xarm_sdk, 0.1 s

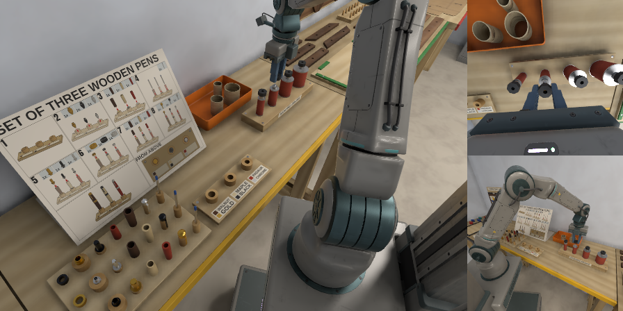R 249 -512 1001, 0 -1 -100, -44 -90 1, 25. Base. Camera 217 312 1495, 12 -67 -73, -97 -23 5
arm.set_servo_cartesian([248.7, -512.2, 1001.1, 179.7, -0.1, -26.1])
arm.set_gripper_position(193)
base.move(0.0, 0.0, 0.0)

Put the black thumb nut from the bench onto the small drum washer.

arm.set_servo_cartesian([249.4, -513.0, 988.0, 179.6, -0.3, -26.1])
arm.set_gripper_position(0)
